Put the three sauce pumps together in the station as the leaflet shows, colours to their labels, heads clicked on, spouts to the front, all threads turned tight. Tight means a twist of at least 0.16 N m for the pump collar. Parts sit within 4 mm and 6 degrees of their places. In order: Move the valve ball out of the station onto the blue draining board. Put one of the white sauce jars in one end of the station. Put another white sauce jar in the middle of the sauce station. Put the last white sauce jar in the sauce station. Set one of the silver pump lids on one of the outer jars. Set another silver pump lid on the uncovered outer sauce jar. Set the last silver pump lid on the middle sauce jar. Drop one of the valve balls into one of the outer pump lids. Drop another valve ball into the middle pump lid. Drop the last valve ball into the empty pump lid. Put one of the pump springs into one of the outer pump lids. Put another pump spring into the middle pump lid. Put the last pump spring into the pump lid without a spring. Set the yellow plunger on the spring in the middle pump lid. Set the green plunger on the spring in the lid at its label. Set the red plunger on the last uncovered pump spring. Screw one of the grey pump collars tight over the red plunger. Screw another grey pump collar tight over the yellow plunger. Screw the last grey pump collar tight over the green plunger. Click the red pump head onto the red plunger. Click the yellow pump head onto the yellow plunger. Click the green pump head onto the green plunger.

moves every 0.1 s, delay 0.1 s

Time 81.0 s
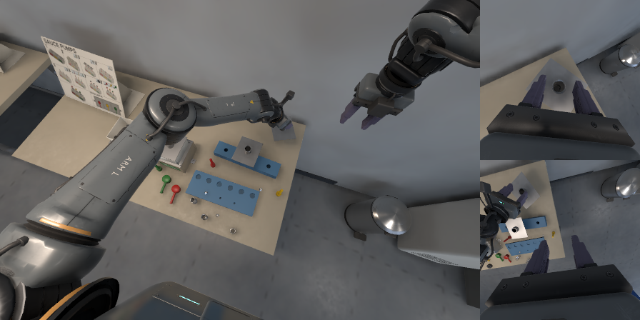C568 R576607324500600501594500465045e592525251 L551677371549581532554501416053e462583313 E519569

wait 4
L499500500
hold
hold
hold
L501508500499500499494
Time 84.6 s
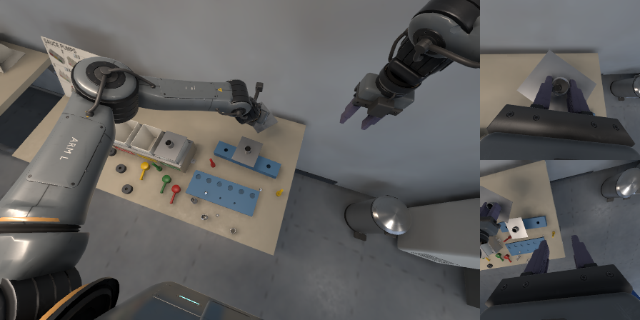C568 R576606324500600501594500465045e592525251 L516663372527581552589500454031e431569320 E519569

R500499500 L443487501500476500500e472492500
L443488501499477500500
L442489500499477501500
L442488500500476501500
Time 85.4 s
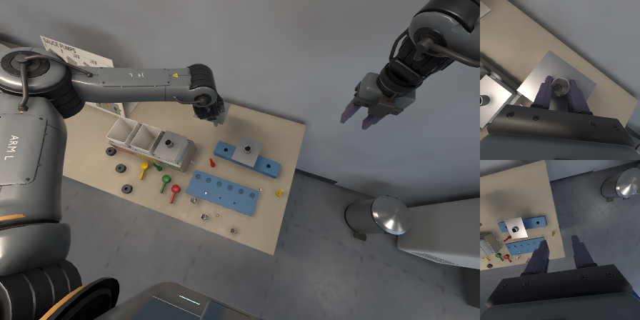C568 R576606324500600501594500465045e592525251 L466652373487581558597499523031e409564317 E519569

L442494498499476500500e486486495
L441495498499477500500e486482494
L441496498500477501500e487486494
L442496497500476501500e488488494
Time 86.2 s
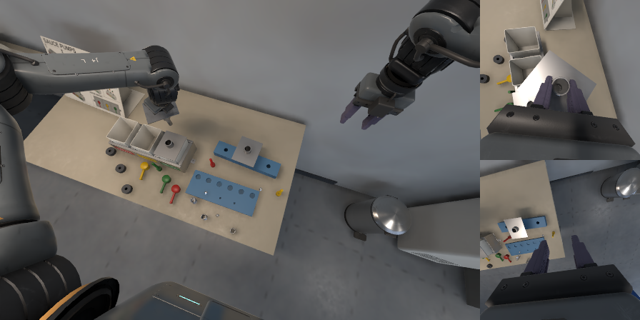C568 R576606324500600501594500465045e592524251 L415648371453581534559500581031e395556312 E519569

L444497496500477500500e486501493
L444496497500477500500e490497494
L445496496500478501500e493498496
L446498496500478501500e494503497
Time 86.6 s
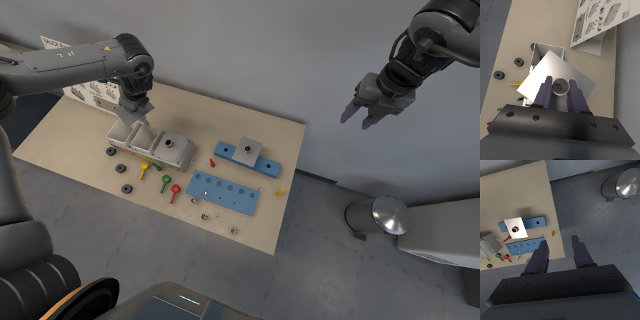C568 R576606324500600501594500465045e592524251 L390647370444581516527500596031e390556309 E519569

L446503496500478500500e498506500
L451509497501479500500e501512502
L459516497501482501500e505519505
L476529498500489501500
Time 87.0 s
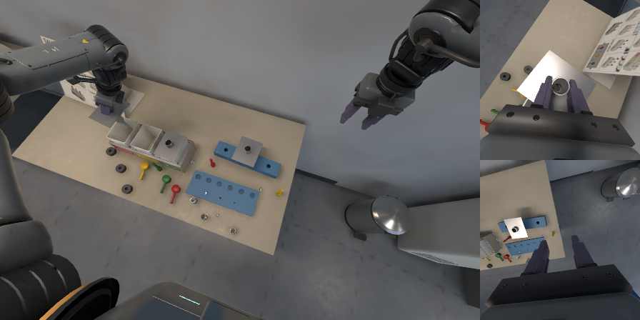C568 R576606324500600501594500465045e592524251 L367650368442581496494500600031e390561310 E519569

L493537500
L501533500
L501523500
L500511501
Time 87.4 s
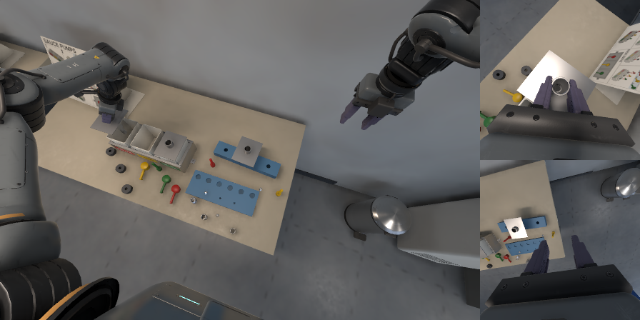C568 R576607324500600500594500465045e592525251 L363664368441581493488500599031e395571312 E519569

hold
hold
hold
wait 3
L500510501
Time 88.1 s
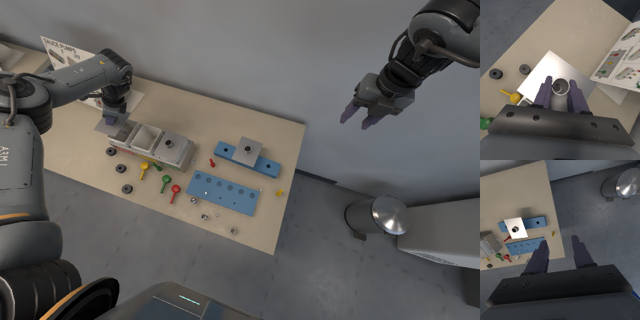C568 R576607324500600501594500465045e592525251 L363666368441581493488500599031e395571312 E519569

L500521501500501500500
L500526501
L500526501
L500522501e507521500
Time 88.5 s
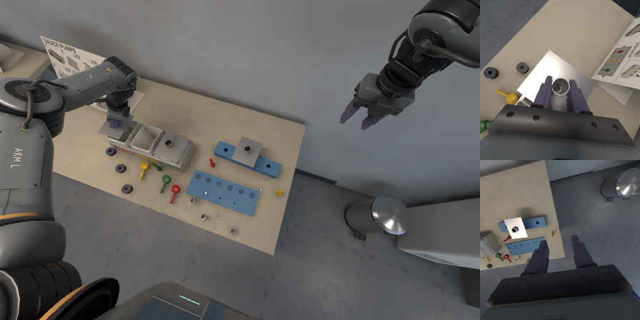C568 R576607324500600500594500465045e592525251 L363675368441581493489500599031e399579314 E519569

L500516500e503517498
L500511500
L500507501
L500504501
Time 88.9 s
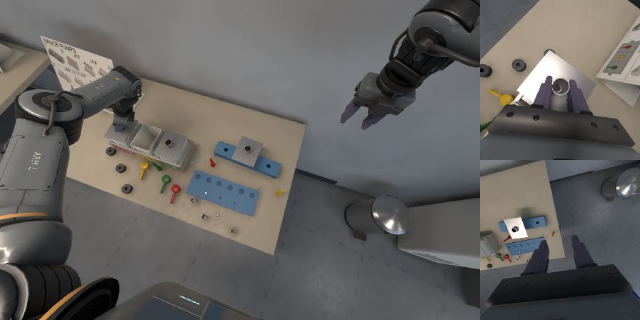C568 R576606324500600501594500465045e592524251 L363682368441581493489500599031e401585313 E519569

hold
hold
L500499500500500500500
hold
L500499501500500500515
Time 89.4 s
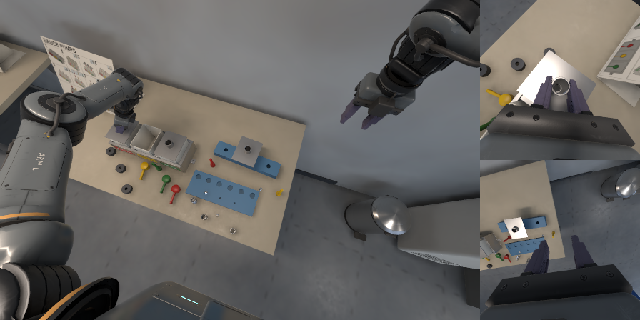C568 R576606324500600501594500465045e592524251 L363683368442581493489500599031e401585313 E519569

hold
L500500500
hold
hold
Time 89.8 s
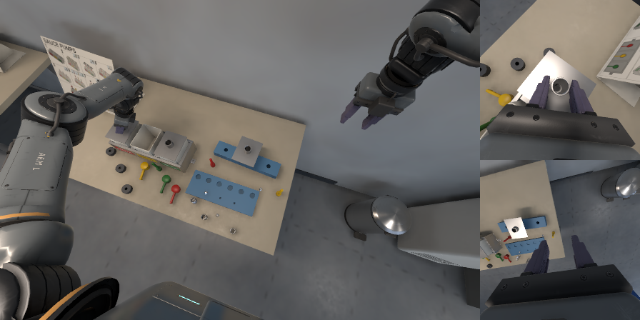C568 R576606324500600501594500465045e592524251 L363682368442581493489500599046e401585313 E519569

hold
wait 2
L500486500
L503473500500500499508
L517471497501500497500
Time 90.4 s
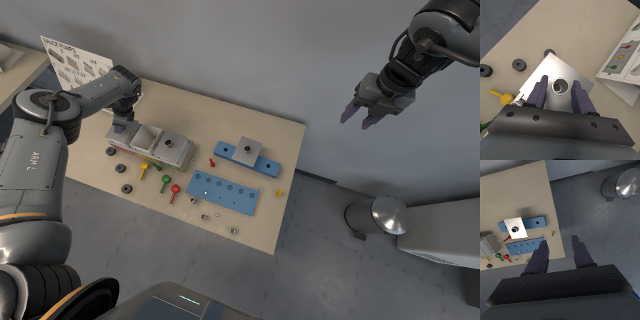C568 R576606324500600501594500465045e592524251 L363677369442581494489500599046e398580313 E519569

L535477493501499495500
L547484491500499494500
L552489491500499494500
L554492490501499494500e505486503
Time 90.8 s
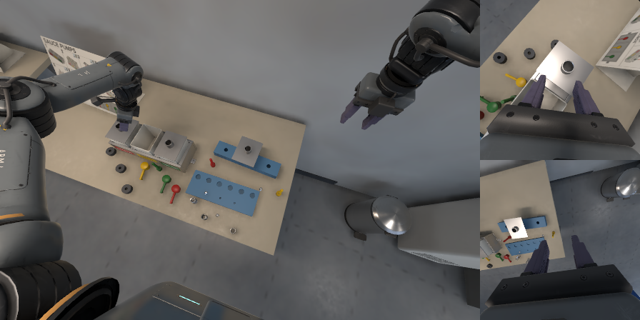C568 R576606324500600501594500465045e592524251 L382668365449586494488499599054e394572312 E519569

L555494489501499493500e509483506
L555495490500499493500e513486506
L555495490500499493500e514488506
L554495490500499493500e516483506
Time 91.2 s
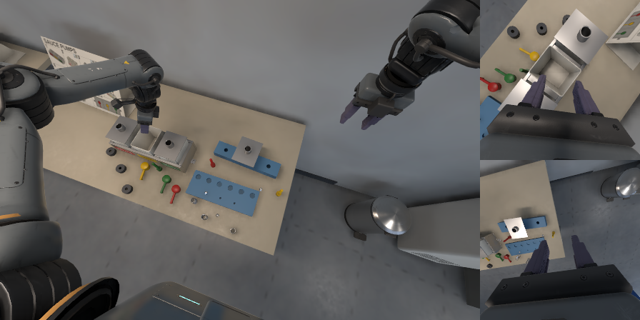C568 R576607324500600501594500465045e592525251 L406666360458591495487499599054e399566314 E519569

L554495490500500493500e518483506
L555495490501500493500e519489506
L555496490501499493500e520492506
L555499490501499493500e522493506
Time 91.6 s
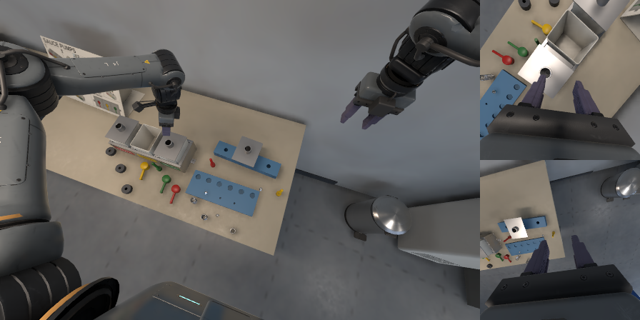C568 R576606324500600501594500465045e592524251 L431664355468594496486499599054e407560317 E519569

L554501491501499493500e523499506
L554504490500499493500e521502505
L555506490501500493500
L555507490501500493500
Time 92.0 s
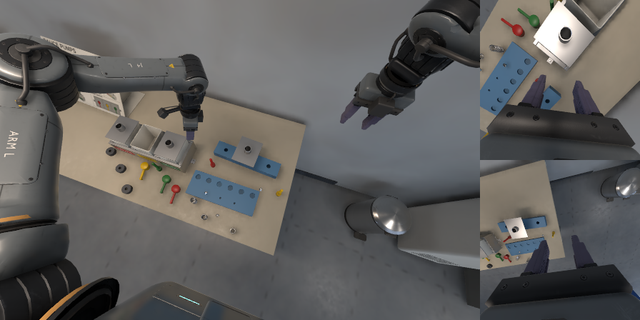C568 R576606324500600500594500465045e592524251 L455665351477597497485499599054e418560319 E519569

L554507490501499493500
L554507491501499493500
L554507491501499493500e528507502
L555507490501499493500
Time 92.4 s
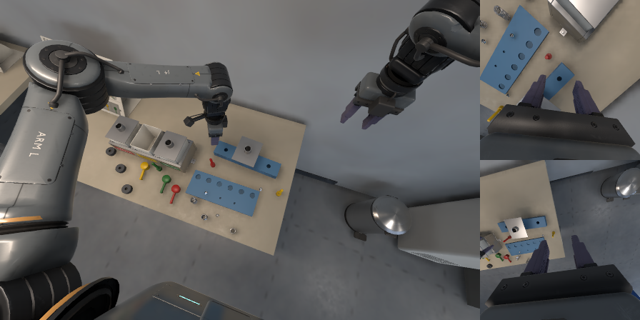C568 R576606324500600501594500465045e592524251 L479668346487599498484500599054e429564320 E519569

L554508490501500493500
L551511491501500493500
L547514492501499494500
L536514494501499495500
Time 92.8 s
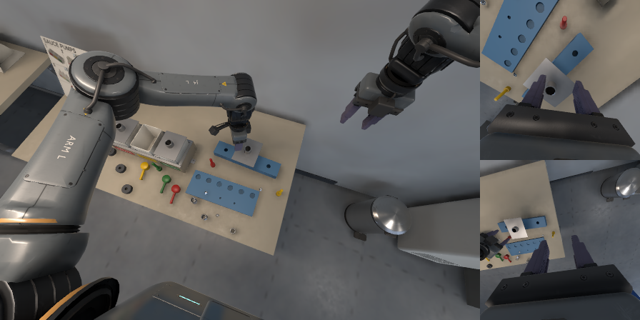C568 R576606324500600500594500465045e592524251 L502673341497600499483500598054e442570319 E519569

L523511496501500497500
L511506499501500498500
hold
L499500500
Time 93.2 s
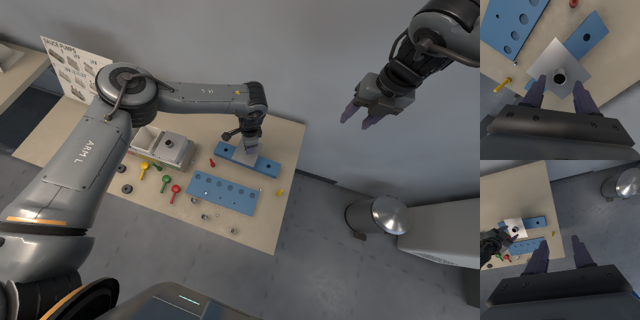C568 R576606324500600501594500465045e592524251 L508676340500600500483500598054e446573319 E519569

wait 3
L500500500
hold
hold
L501509500500500500494e507502500
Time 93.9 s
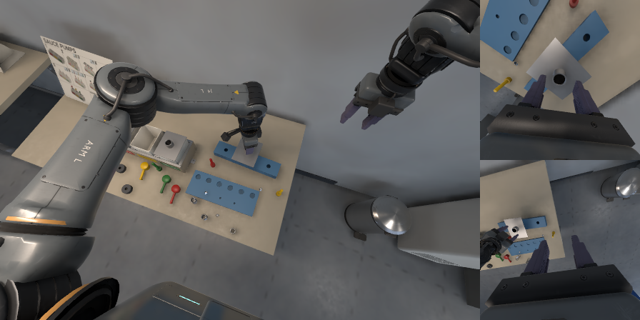C568 R576606324500600501594500465045e592524251 L508676340500600500483500598054e446573319 E519569

L502517499500500501491
L501519499
L500518500
L500516501
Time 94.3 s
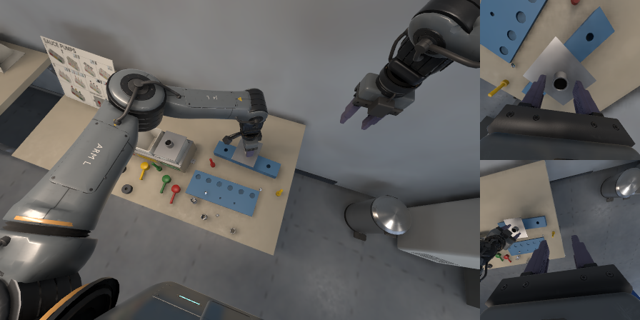C568 R576607324500600501594500465045e592525251 L508684340499600500482500598045e449577318 E519569

L500513500
L500507500
L500502500
hold
